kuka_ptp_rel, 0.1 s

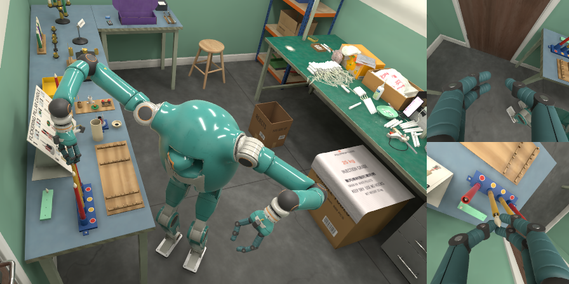R joints 62 120 -36 119 -60 75 126, 381 -393 288, 15 12 -98, 16 98 14, 0, tips 0 -10 144, 12 11 146, -12 2 143. L joints 1 71 45 132 -82 78 -84, 387 338 277, 53 -44 -73, -51 -85 14, 24, tips 0 21 145, 12 -20 146, -12 -20 146. Torso joints 436. Base. Camera 989 353 1260, -71 -20 -67, -40 91 14

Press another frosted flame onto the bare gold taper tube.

R: PTP_REL {A1 -0.28, A2 -0.23, A3 -0.21, A4 0.04, A5 -0.36, A6 -0.41, A7 0.03}
L: GRIP(23.8)
